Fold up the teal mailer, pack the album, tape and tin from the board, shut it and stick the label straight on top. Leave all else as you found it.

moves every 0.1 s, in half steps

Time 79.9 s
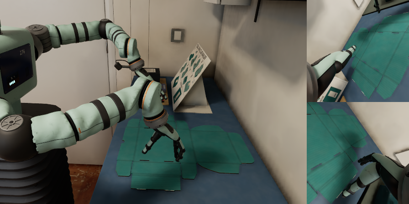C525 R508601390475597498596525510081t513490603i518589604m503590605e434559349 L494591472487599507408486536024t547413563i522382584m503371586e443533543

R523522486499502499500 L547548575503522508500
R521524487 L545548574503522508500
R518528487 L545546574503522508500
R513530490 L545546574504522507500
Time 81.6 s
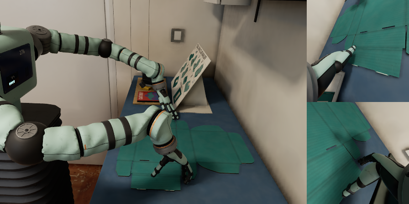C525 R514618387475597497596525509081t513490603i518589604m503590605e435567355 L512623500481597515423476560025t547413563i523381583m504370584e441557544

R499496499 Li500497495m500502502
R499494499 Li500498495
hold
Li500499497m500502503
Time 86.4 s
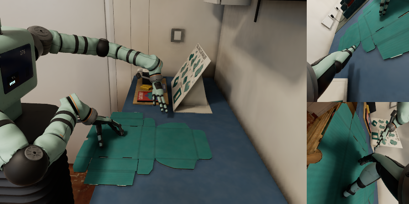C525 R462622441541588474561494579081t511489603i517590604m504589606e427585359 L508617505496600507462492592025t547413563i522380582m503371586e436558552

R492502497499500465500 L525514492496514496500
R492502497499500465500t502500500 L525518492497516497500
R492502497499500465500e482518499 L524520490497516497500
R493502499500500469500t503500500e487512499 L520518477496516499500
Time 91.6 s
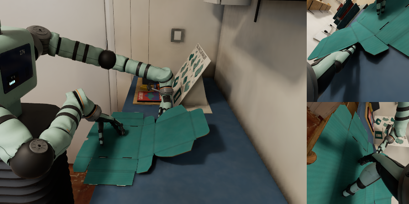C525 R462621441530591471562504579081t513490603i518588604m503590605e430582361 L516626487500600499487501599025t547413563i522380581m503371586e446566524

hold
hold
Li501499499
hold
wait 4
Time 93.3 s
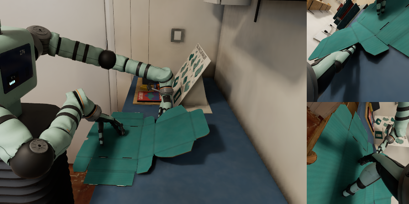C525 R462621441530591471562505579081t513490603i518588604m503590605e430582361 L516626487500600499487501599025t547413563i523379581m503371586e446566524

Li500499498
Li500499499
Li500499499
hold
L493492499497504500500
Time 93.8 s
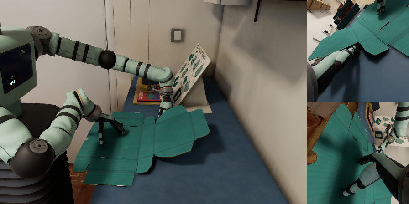C525 R462621441530591471562505579081t513490603i518588604m503590605e430582361 L516626487500600499487501599025t547413563i523380581m503371586e446566524

R494512494490500501500 L483482500492512500500
R493512496486498497500 L470474501489520500500i500499499
R494514497484498496500 L465472501490526504500
R494514497484498496500 L465474501494530508500
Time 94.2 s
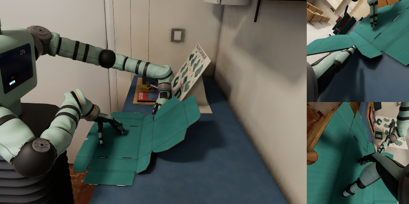C525 R462621441536587467562505579081t513490603i518587604m503590605e431583363 L510621487497600492503508600025t547413563i521379581m503371586e445566528

R494514494486498494500 L465480499500532511500
R494514494486498494500 L465484496504530513500i502500500
R494514494484500496500 L456484496506526511500
R494514494484500496500 L449484497508520508500i504499499
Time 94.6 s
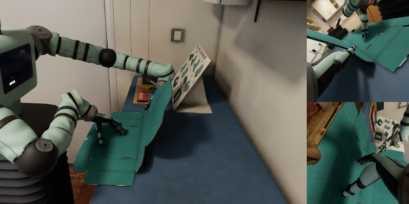C525 R462621442543582462561504579081t513490603i518587604m503590605e431585365 L502618487488599497522506597025t547413563i518380582m503371586e446564526

Ri505486503 L442488501513512504500
L439492501517506500500i508499499
L446494500523502497500
L456494499530498496500i507500500
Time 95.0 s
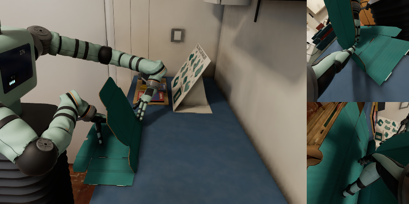C525 R462621442544581461561504579081t513490603i517587604m503590605e430585366 L491617488489599512524491597026t547413563i520378580m503371586e442564539

L466492497533498493500i507500500
L473492496533500493500i507501500
L477494494533500493500i507502501
L479500493531500494500i508502502
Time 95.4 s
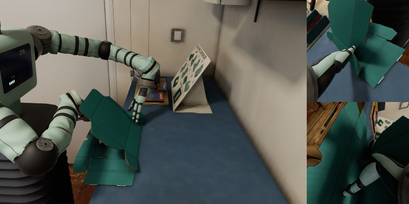C525 R462621442544581461561504579081t513490603i517586605m503590605e431585366 L486614488494594534519468593027t547413563i519377578m503371585e442559542

Ri507487503 L484504493520502497500i509502502m501503503
Lm501503503
Li509504504m501502502
Li510504504m502500500
Ri507488502
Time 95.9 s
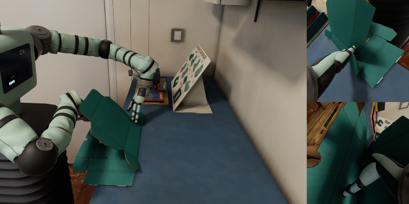C525 R462621442544581461561504579081t513490603i517585605m503590605e431585366 L485614488493593536517466592027t547413563i519377578m503370585e442558542

Li511505506
Li511506507m502500500
hold
Li512506507
L494510497511508500500i513506506
hold
Li513507506
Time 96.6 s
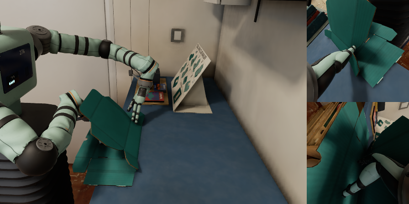C525 R462621442544581461561504579081t513490603i517585605m503590605e431585366 L486614488493593537518465592027t547413563i520377578m504370585e442557541

L492510497i514507506m501501500
Li514507507
Li514510509m501501500
Li515509508
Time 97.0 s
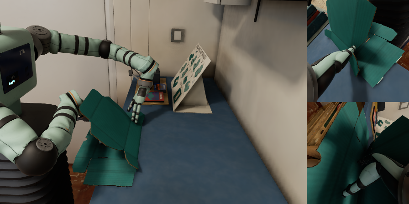C525 R462621442544581461561504579081t513490603i517585605m503590605e431585366 L486614488493593536517465592026t547413563i521377579m504371585e442557541

Ri507488502 Lm501500499
Li515509508m500501501
Li515510508m499500501
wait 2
Li515512509
Li515512510
hold
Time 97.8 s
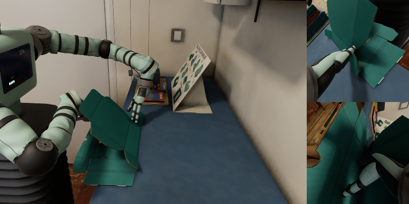C525 R462621442544581462561504579081t513490603i518585605m503590605e431585366 L486614488493593536517465592026t547413563i522378580m504371586e442557541

hold
Li514513510
hold
Li514513511
Li514513510
Li514513511
Li514514511
hold
Ri506488502
hold
Li514514511
hold
Li514515512
hold
L494512503506510500500
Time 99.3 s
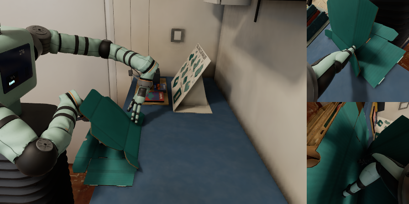C525 R461621442544581462561504579081t513490603i518585605m503590605e431585366 L485614487493593536517465592025t547413563i523379581m504371586e442557541

L500512506496512501500
R501514493493500507500i505488502 L504512507489512503500
R504514490494496508500 L508510508487510504500
R506514489496494513500 L511510506484510504500i508512509
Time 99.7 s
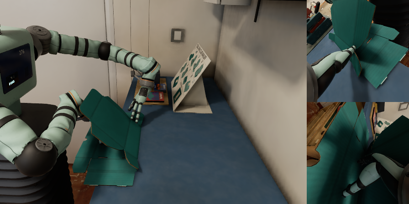C525 R462621442544582463559504580081t513490603i518585605m503590605e431584365 L487615488491596526520476595023t547413563i529383585m504371586e441560542

R506514489497494514500 L516508504482508504500
R506516489497494514500 L521508504479508504500i503508505
R506516489497494514500 L524508501477506503500i499508506
R506516489497492514500 L527506501479504504500i496505504
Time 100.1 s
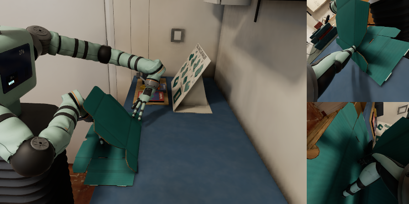C525 R462621441541585468554505584081t513490603i518586605m503590605e431581361 L491616488488599510524493597019t547413563i535391590m504371586e441564539

R506516489499492516500 L535504499482504504500i496501501
R506516489500494514500e506480489 L538502496487502501500i496495497
R506516489499494513500e506482492 L533502496493500501500i497493495
R506516489497492514500 L528502497496500499500i497493495
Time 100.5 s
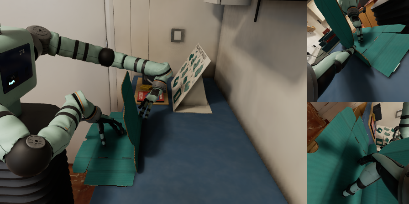C525 R463621441538589475548504588081t513490603i518585605m503590605e431577357 L498617487485599499525505597020t547413563i529389589m504371586e445565529

R506516489497492514500 L521502499497498497500i497495496
R504516490496492513500 L516502499499494496500i495494494
R504516490496492513500 L514502500499494496500i495495495
R504516490497494514500 L511500508504494493500i496496496
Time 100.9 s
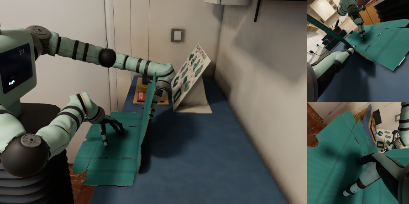C525 R465621440533592481541504591081t513490603i518585605m503590605e431574354 L502618487487599497523506597024t547413563i524381583m504371586e447564524

R504516490499494513500i504488503 L507498524517494489500
R503516492497492511500 L500500540525494486500
R503516492497492511500 L497500545530492484500
R504516493497492511500 L497498545531492486500
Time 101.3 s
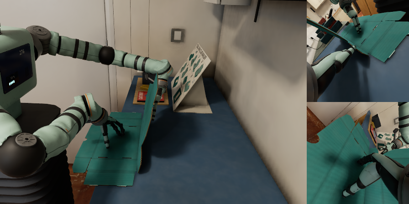C525 R465622439529595486536503593081t513490603i518586605m503590605e431572352 L504618495496599513517487598025t547413563i522379581m504371586e444563534

R504516493496492513500 L497498542531494486500
R504516493497494511500 L500498534525494489500
R501516493496496507500 L500498517513496493500
Ri503488502 L499498504
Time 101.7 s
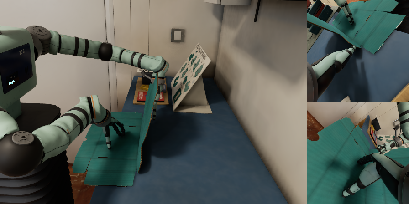C525 R466622439525596491531501595081t513490603i519586605m503590605e431571350 L504618503504595530511469595025t547413563i522379581m504371586e442560540

hold
hold
Ri502488502
hold
R499514496 L499498499501500501500
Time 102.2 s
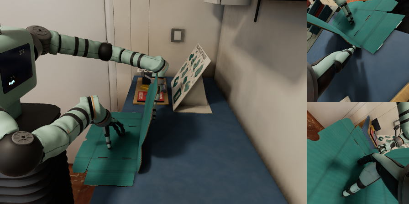C525 R466622439524597491531501595081t513490603i518586605m503590605e431570350 L504618503504595530511469595025t547413563i522379581m504371586e442560541

R499514496 L499496499
hold
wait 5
Ri502488503
hold
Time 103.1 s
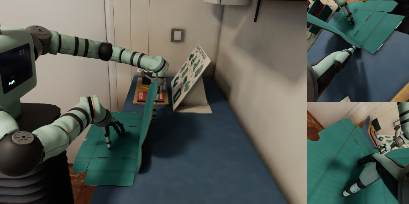C525 R466622439524597491531501595081t513490603i518586605m503590605e431570350 L504618503503595531511469594025t547413563i522379581m504371586e442560540

Ri502488502
Ri502488502
hold
hold
hold
hold
hold
hold
hold
hold
hold
hold
hold
hold
hold
hold
Ri502488502
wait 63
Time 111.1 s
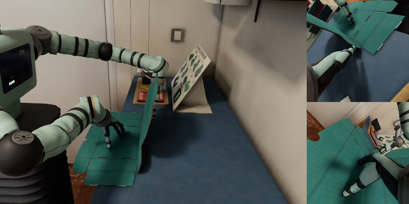C525 R466622439524597491530501595081t513490603i518586605m503590605e431570350 L504618503503595531511469594025t547413563i522379581m504371586e442560540

R503514494493496510500 L465488504508490500500e483482537
R507514493493490518500 L429478508517478500500e470466566
R507514493494488520500 L419476504517478500500
R507514493494488520500m501500500 L426476497513484501500
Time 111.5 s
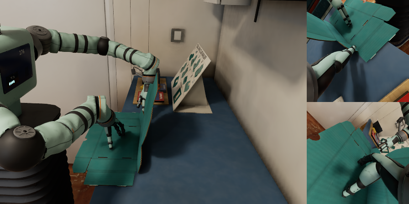C525 R467622439516598493524503597081t513490603i517586605m503590605e432567351 L492615504500592540500460592025t547413563i522379581m504371586e437555551

R508514492494488520500 L434478482511486503500
R507516493494488520500m501500500 L439480467510486501500i501500500
R507516493494488520500 L449486458507486501500
R507516493494488520500 L458490449503486503500
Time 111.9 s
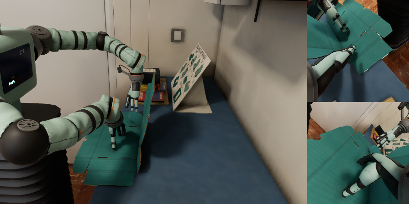C525 R469622439504600496514503599081t513490603i519584605m503590604e435565353 L479611498496588546490453588025t547413563i522380582m504371586e436550554

R506516494494488520500 L469496443500486503500i502500500
R506518494494488520500m500500502 L480500441499484501500
R507518496494486520500i499492501m501500502 L493504439499484501500i501500500
R506520497494486520500i499494501 L504506445500486500500i499500500
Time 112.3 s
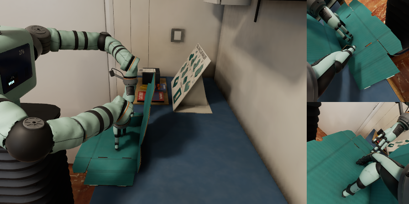C525 R470622439492600498504502600081t513490603i520578606m503589604e436566356 L474611485489588546480453586024t547413563i523380582m503373587e440550548

R504520499494488523500i498495501m501500503 L506504466500490500500
R504522499493488521500i498498501 L500500494499498501500
Rm501500503 L491496528499508501500
R494520503490496507500i499504499m500500503 L484496555500516500500m500498498
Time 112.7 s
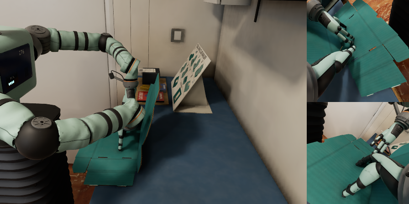C525 R472622438481598500497499600080t513490603i518574608m505590604e438567360 L474612483488588546479453586024t547413563i522380582m504372586e441550546

Ri500511498 L483496568499518499500
Ri500513497m499500503 L482494569497514500500
Ri500510497m499501503 L465494549492508500500
L445494524483500497500m500501501
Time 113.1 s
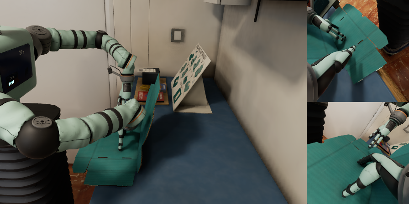C525 R472622439481598501497499600081t513490603i518585605m504588605e438567361 L469611496494590544488456589025t547413563i522380582m504371585e432549558

R493522499i500504499m499502503 L441504497475494494500
L445516479469492494500
Rm499502503 L446524472466492494500
Rm499502502 L446526469465492496500
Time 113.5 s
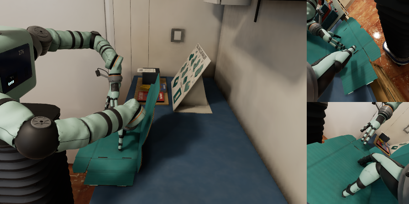C525 R472621438481598501497499600081t513490603i518588605m504589606e438567360 L456614492497597523481477595025t547413563i522380582m504372586e421553568

L441528466465492496500
Rm498503501 L432528466465492493500
L422530465466494491500
L417530465467498493500
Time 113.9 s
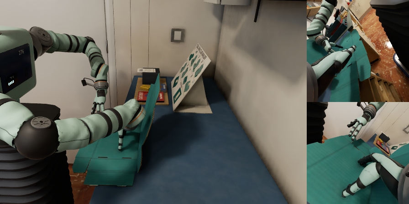C525 R472621438481598501497498600081t513490603i518588605m504589606e438567360 L441620483502600497476503597025t547413563i522380582m504372586e410561573

L414536467472498494500
L419546470475498494500
L448566476483498497500
Rm498503501 L480582483493496499500
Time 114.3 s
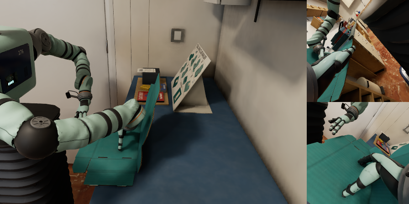C525 R472621438481598501497498600081t513490603i518588605m503589606e438567360 L425631476505598479474521594025t547413563i522380582m504372586e396575574

R492524503 L523568489499494499500
R490524501 L551536492503494500500
R489524500 L537494494
R487524501 L513456499503498500500
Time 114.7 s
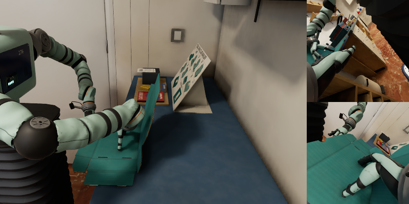C525 R471621438481598501497498600081t513490603i518588605m502590605e437567360 L431640473507598480472521594024t547413563i522380582m505372586e398582570

R486524503m501503501 L507432501506498503500m499499499
R486522503484498504500 L510422501511500506500m499499499
R487518504473500504500m502504501 L524424501514500506500
R487514504462500504500 L540430503514500506500m498498498
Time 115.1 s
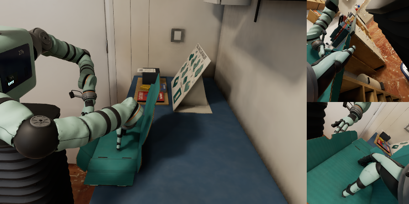C525 R470621438481598497499503600081t513490603i518588605m500590604e438565360 L434626473504599488471513595024t547413563i522380582m505373587e405575571

R487510507456502504500m503503502 L554444503517500506500
R487510507455504506500 L564458504521498507500m496498497
R489512506456502507500 L568474503524498510500m495496495
R489514503458502506500m506504503 L565488500523498509500m493496495
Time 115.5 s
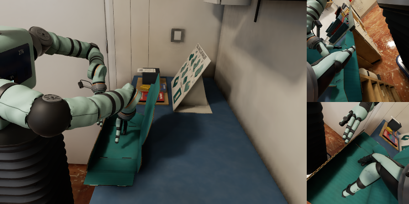C525 R470618440481595474503527596081t513490603i518588605m499589604e444556368 L445618474499600503472496596024t547413563i522380582m511374588e420566565

R490518499m507504503 L542494500516496504500m491495495
R490522493483498506500m506505502 Lm490497497
R489524489487498507500m506506502 Lm489499499
Rm507507501 Lm488500500
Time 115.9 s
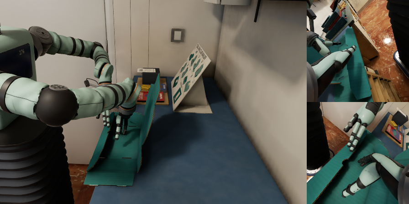C525 R470617441481592467505535594081t513490603i518588605m501588605e445553371 L450618475497600510472490595026t547413563i522380582m510369583e424564562

R489524489
Rm508507501 Lm488501501
Rm509507501 Lm488501501
Lm487502501
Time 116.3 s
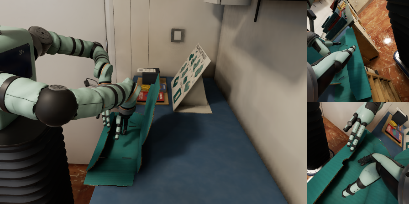C525 R470617441481592467505535594081t513490603i518588605m502589605e445553371 L450617474497600509472490596026t547413563i522380582m508369583e424564562

Rm509507501 Lm486502502
Rm509507501 Lm486503502
Lm485503502
R483524492484506507500m510507501 Lm485504502
